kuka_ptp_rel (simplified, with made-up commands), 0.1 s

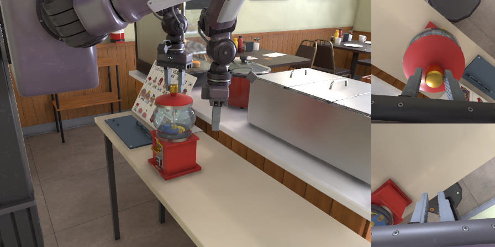R joints 114 38 -125 113 -66 11 13, 428 -176 266, -4 -1 -100, -53 -85 3, 16. L joints 127 17 -130 113 -51 23 -148, 428 71 309, -1 0 -100, -52 85 0, 38. Torso joints 876. Base. Camera -64 -845 618, 47 79 -39, 86 -50 1

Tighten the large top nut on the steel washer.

L: PTP_REL {A1 -1.46, A2 1.11, A3 1.78, A4 -0.23, A5 -2.08, A6 -0.78, A7 11.55}
L: GRIP(44.1)
